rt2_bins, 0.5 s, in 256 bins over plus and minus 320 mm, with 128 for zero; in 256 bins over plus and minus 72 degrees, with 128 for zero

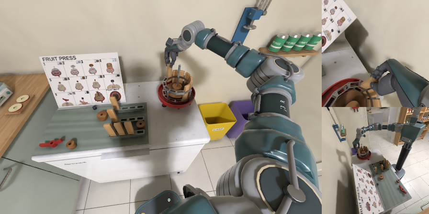R 653 -367 223, 3 4 -100, 99 11 4, 7, tips 15 34 124, 24 56 126, 6 57 125, -10 40 63, -21 38 55. Base. Camera 122 -40 601, 56 -29 -77, -46 -89 0

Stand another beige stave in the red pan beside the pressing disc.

0 128 128 111 128 128 128 255 128 128 128 128 128 128 128 128 128 128 128 128 128 128 128 128 128 128
